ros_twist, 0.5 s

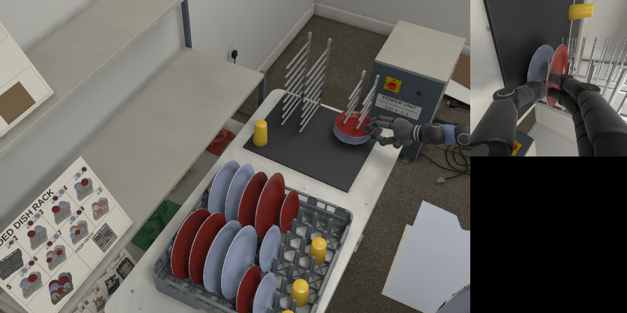R 911 -381 821, 80 40 -45, 40 20 90, 0, tips 0 -12 175, 15 8 177, -15 9 177. Base. Camera -47 712 2219, 59 -30 -75, -47 -88 -1

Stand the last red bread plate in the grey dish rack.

twist: {linear: {x: -0.109, y: -0.022, z: 0.070}, angular: {x: -0.07, y: 0.14, z: 0.00}}
gripper: {position: 0.000}
thumb: {thumb_x: 0.000, thumb_y: 0.000, thumb_z: 0.000}
index: {index_x: 0.000, index_y: 0.000, index_z: 0.000}
middle: {middle_x: 0.000, middle_y: 0.000, middle_z: 0.000}
cmd_vel: {linear: {x: 0.000, y: 0.000}, angular: {z: 0.000}}
